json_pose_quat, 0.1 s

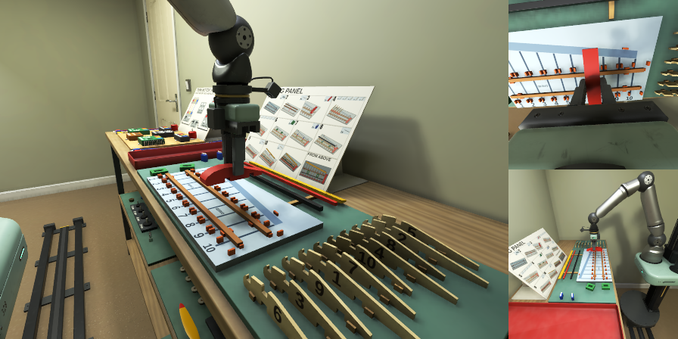R 498 -12 108, 1 0 -100, 0 -100 0, 25. Camera 265 -420 250, 54 78 -30, 82 -57 1
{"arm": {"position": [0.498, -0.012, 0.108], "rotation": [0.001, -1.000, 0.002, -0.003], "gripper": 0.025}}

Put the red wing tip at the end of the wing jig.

{"arm": {"position": [0.479, -0.064, 0.106], "rotation": [0.000, -1.000, 0.003, -0.002], "gripper": 0.000}}
